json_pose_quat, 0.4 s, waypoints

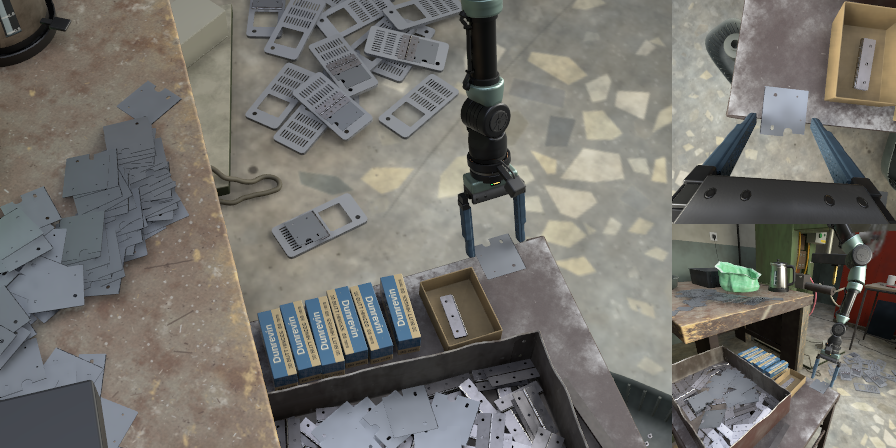R -2 241 501, 24 29 -93, 77 -64 0, 80. Camera 1046 576 2056, -49 -31 -81, -51 86 -2
{"arm": {"position": [-0.002, 0.241, 0.501], "rotation": [0.081, -0.889, -0.416, -0.171], "gripper": 0.080}}

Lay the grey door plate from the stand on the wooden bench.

{"arm": {"position": [-0.008, 0.235, 0.491], "rotation": [0.080, -0.890, -0.416, -0.171]}}
